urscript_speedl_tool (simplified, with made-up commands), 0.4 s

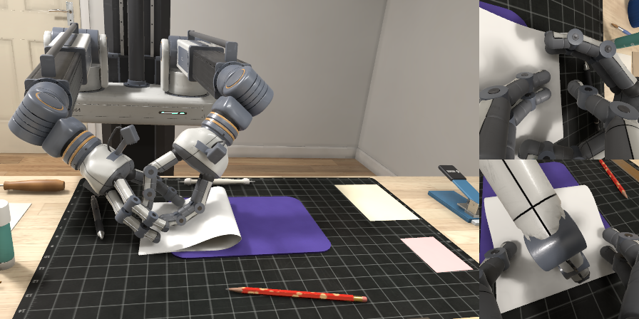R -92 303 539, 84 53 -14, -11 -9 -99, 99, tips 0 -59 145, 12 57 146, -12 57 146. L -103 295 531, -52 72 -46, -79 -61 -4, 19, tips 0 19 146, 12 -18 146, -12 -17 147. Camera 329, 3 35 94, 100 -8 0

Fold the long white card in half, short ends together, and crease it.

right: speedl(in_tool([-0.018, -0.001, 0.009, 0.00, 0.00, 0.00]), a=5)
right: rq_move(56)
right: set_thumb([0.000, 0.000, 0.000])
right: set_index([0.000, 0.000, 0.000])
right: set_middle([0.000, 0.000, 0.000])
left: speedl(in_tool([0.010, -0.005, -0.028, 0.00, 0.00, 0.00]), a=5)
left: rq_move(211)
left: set_thumb([0.000, 0.000, 0.000])
left: set_index([0.000, 0.000, 0.000])
left: set_middle([0.000, -0.003, 0.000])
